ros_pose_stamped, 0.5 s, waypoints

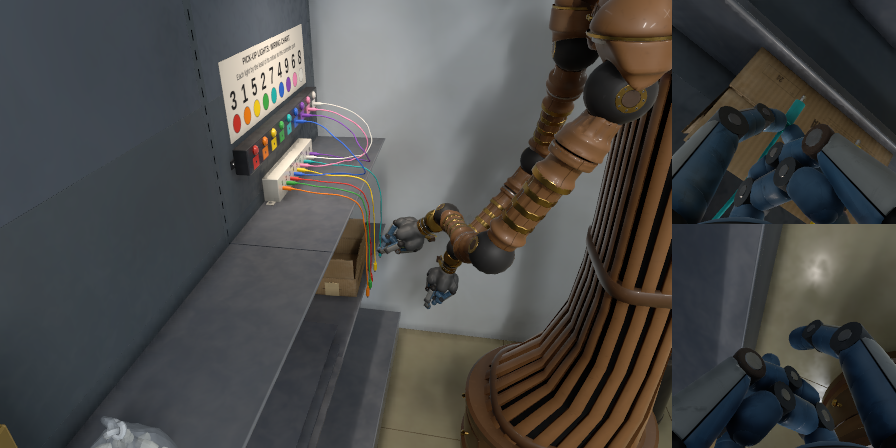R 443 -325 381, 30 -2 -95, -82 50 -27, 0, tips 0 28 137, 20 1 179, 0 -24 92, -20 0 178. L 624 -207 697, 79 -14 -60, -59 10 -80, 0, tips 0 -28 136, 10 0 178, 0 26 90, -10 0 177. Base. Camera 379 1309 1641, 23 -85 -48, -97 -23 -5
right_pose: {position: {x: 0.4426, y: -0.3246, z: 0.3807}, orientation: {x: -0.493, y: 0.857, z: -0.082, w: 0.127}}
right_gripper: {position: 0.0000}
right_thumb: {thumb_x: 0.0000, thumb_y: 0.0279, thumb_z: 0.1367}
right_index: {index_x: 0.0200, index_y: 0.0005, index_z: 0.1787}
right_middle: {middle_x: 0.0000, middle_y: -0.0244, middle_z: 0.0920}
right_ring: {ring_x: -0.0199, ring_y: 0.0002, ring_z: 0.1785}
left_pose: {position: {x: 0.6238, y: -0.2071, z: 0.6968}, orientation: {x: -0.574, y: 0.685, z: -0.345, w: 0.285}}
left_gripper: {position: 0.0000}
left_thumb: {thumb_x: 0.0000, thumb_y: -0.0281, thumb_z: 0.1356}
left_index: {index_x: 0.0104, index_y: 0.0003, index_z: 0.1776}
left_middle: {middle_x: 0.0004, middle_y: 0.0259, middle_z: 0.0901}
left_ring: {ring_x: -0.0100, ring_y: 0.0002, ring_z: 0.1774}
base: {forward: 0.0000, left: 0.0000, turn_left: 0.000}

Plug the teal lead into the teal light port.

right_pose: {position: {x: 0.4424, y: -0.3245, z: 0.3811}, orientation: {x: -0.493, y: 0.857, z: -0.083, w: 0.127}}
right_thumb: {thumb_x: 0.0000, thumb_y: 0.0346, thumb_z: 0.1221}
right_index: {index_x: 0.0200, index_y: 0.0005, index_z: 0.1786}
right_middle: {middle_x: 0.0000, middle_y: -0.0230, middle_z: 0.1048}
right_ring: {ring_x: -0.0200, ring_y: 0.0001, ring_z: 0.1785}
left_pose: {position: {x: 0.5968, y: -0.2039, z: 0.7920}, orientation: {x: -0.487, y: 0.747, z: -0.299, w: 0.340}}
left_thumb: {thumb_x: 0.0000, thumb_y: -0.0343, thumb_z: 0.1220}
left_index: {index_x: -0.0042, index_y: -0.0008, index_z: 0.1682}
left_middle: {middle_x: 0.0004, middle_y: 0.0254, middle_z: 0.1023}
left_ring: {ring_x: 0.0044, ring_y: 0.0016, ring_z: 0.1682}
base: {forward: 0.0002, left: -0.0001, turn_left: 0.000}
